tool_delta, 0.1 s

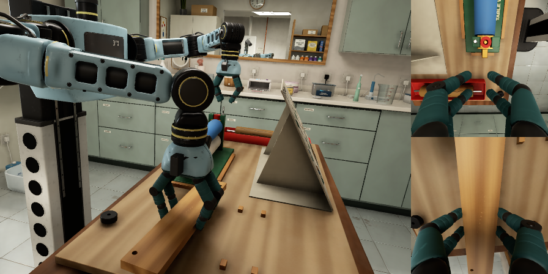R -18 272 443, 0 100 0, 93 0 -36, 51, tips 19 -32 130, 19 35 131, -19 35 131, -19 -33 131. L 84 139 998, 0 100 0, -96 0 27, 26, tips 18 21 131, 19 -21 131, -19 -21 131, -19 21 131. Base. Camera 340, 2 28 96, 100 -6 0

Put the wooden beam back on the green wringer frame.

R499500432500500500485t500529490i500453479m500454479r500545479 L500500500500500500499t500500500i500500500m500500499r500500499
